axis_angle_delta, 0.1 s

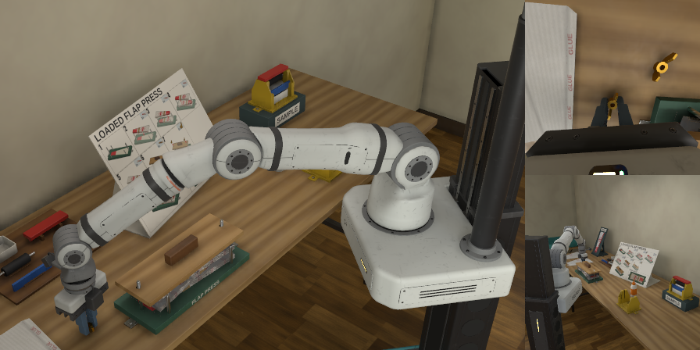R 779 103 821, 0 -1 -100, -63 -78 1, 16. Base. Camera 587 1209 1943, -14 -81 -57, -99 17 0

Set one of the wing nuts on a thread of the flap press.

position: -0.6 -0.2 3.8; rotation: 0.00 0.00 1.00 6.1; gripper: 0.0
base: 0.0 0.0 0.0
